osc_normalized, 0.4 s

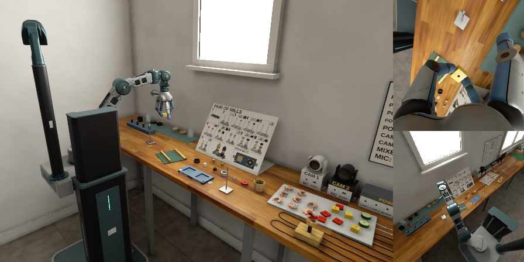R 40 -578 1099, 0 0 -100, -40 -92 0, 23, tips 0 -22 158, 107 0 150, 0 21 157, -106 0 151. Base. Camera -1284 467 1558, 66 -68 -33, -71 -70 2

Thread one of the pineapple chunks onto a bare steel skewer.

[0.000, 0.000, 0.000, 0.000, 0.000, 0.000, 0.89, 0.000, 0.000, 0.000, 0.000, 0.000, 0.000, 0.000, 0.000, 0.000, 0.000, 0.000, 0.000, 0.620, -0.002, -0.009]
